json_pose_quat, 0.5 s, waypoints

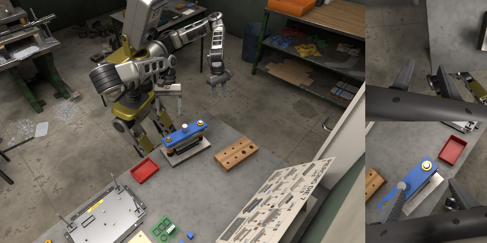R 309 -190 238, 24 -45 -86, -89 -46 0, 80. L 423 118 143, 21 -14 -97, -57 -82 -1, 43. Base. Camera 721 -782 935, -35 59 -73, 88 47 -3
{"right": {"position": [0.309, -0.190, 0.238], "rotation": [0.135, 0.825, -0.499, 0.226], "gripper": 0.080}, "left": {"position": [0.423, 0.118, 0.143], "rotation": [0.036, 0.946, -0.298, 0.122], "gripper": 0.043}, "base": [0.000, 0.000, 0.000]}

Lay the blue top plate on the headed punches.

{"right": {"position": [0.309, -0.190, 0.237], "rotation": [0.136, 0.825, -0.502, 0.222]}, "left": {"position": [0.423, 0.117, 0.143]}}
